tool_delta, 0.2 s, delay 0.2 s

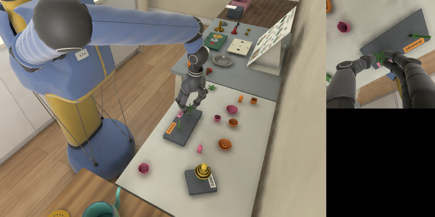R 124 675 690, -2 100 -1, -90 -2 -44, 20, tips 0 -25 177, 15 18 178, -15 18 178. Base. Camera 749, 0 70 71, 100 0 0

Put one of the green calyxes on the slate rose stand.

R500500500500500500502t500498500i500502500m500502500 B500500500
